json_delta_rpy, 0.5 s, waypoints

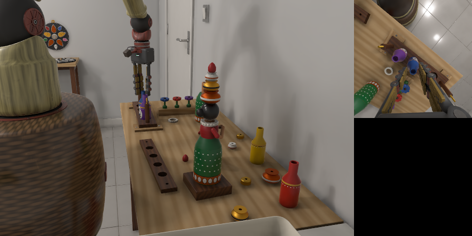R 357 537 126, 1 1 -100, -66 75 0, 36. Camera 238 -721 450, 19 92 -34, 98 -20 1

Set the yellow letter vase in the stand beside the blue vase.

{"arm": {"position": {"x": 32.4, "y": -51.8, "z": 41.2}, "rotation": {"roll": -0.1, "pitch": -0.1, "yaw": -3.9}, "grip": 0.38}}
